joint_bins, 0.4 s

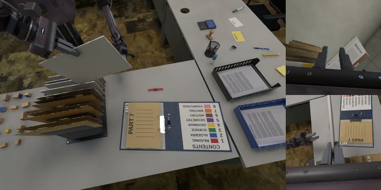R joints 111 30 -86 90 -65 23 100, 545 31 1271, 17 58 -80, 90 -42 -11, 4. L joints -33 22 -6 105 3 37 -47, 454 215 987, 91 -32 27, -9 49 87, 26. Torso joints 821. Base. Camera 982 62 1616, -41 20 -89, 52 85 -5

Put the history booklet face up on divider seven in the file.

108 99 134 96 158 98 165 0 107 116 138 154 139 125 136 61 128 128 128 128
